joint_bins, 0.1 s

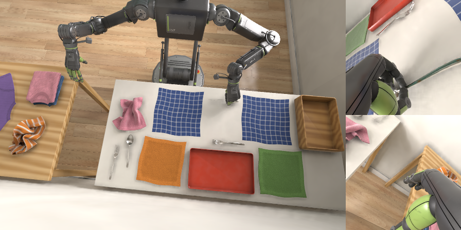R joints 12 65 30 101 68 -97 -2, 403 -525 160, 0 0 -100, 100 0 0, 96, tips 15 -12 123, 21 106 124, 4 106 125, -13 107 122, -28 104 102. L joints 36 72 -42 126 43 -76 62, 436 330 17, 0 1 -100, -97 -22 0, 0, tips 17 -37 106, 19 -51 108, 7 -44 67, -10 -40 59, -21 -40 54. Torso joints 321. Base. Camera 901 39 1125, -29 -3 -96, -10 99 0

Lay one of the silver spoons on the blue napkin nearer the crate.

128 128 128 128 128 128 128 255 128 128 128 128 128 128 128 128 128 128 128 128 128 128 128 128 128 128 128 128 128 128 0 128 128 128 129 128 128 128 127 128 128 128 128 128 128 128 128 128 128 128
